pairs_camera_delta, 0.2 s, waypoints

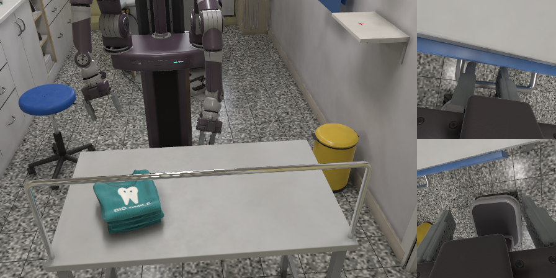R -392 -97 1532, 29 88 38, -96 27 10, 94. L -13 42 1597, -16 98 7, -97 -14 -20, 30. Base. Camera 1696, -1 -82 -57

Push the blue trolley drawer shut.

R: position x=+0 y=+0 z=+0 rotation rx=+0.0 ry=+0.1 rz=+0.1 | L: position x=+1 y=+3 z=-4 rotation rx=-0.5 ry=+0.2 rz=-0.3 grip=-1 | base forward=+0 left=+0 turn_left=+0.0
